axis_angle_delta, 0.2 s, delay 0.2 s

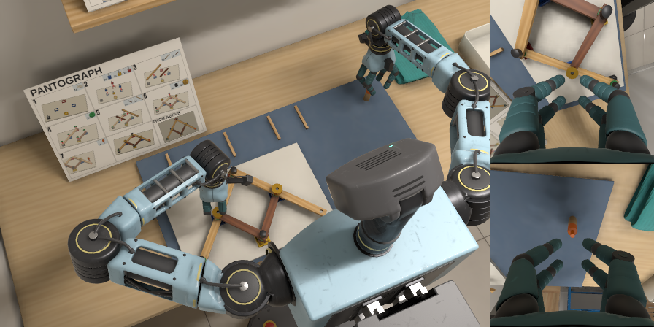R 541 -365 933, -21 -1 -98, 8 -100 0, 28, tips 19 -22 131, 19 23 131, -19 23 131, -19 -23 131. L 368 189 980, 0 0 -100, -93 36 0, 20, tips 18 18 131, 19 -18 131, -19 -18 131, -19 18 132. Base. Camera -139 309 2242, 41 -16 -90, -39 -92 -1

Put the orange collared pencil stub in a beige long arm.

right position: 0.0 0.0 -0.7; rotation: -0.01 0.25 0.97 1.1; gripper: 2.9; thumb: 0.0 0.0 0.0; index: 0.0 0.0 0.0; middle: 0.0 0.0 0.0; ring: 0.0 0.0 0.0
left position: 0.0 0.0 0.0; gripper: 2.0; thumb: 0.0 0.0 0.0; index: 0.0 0.0 0.0; middle: 0.0 -0.1 0.0; ring: 0.0 0.0 0.0
base: 0.0 0.0 0.0
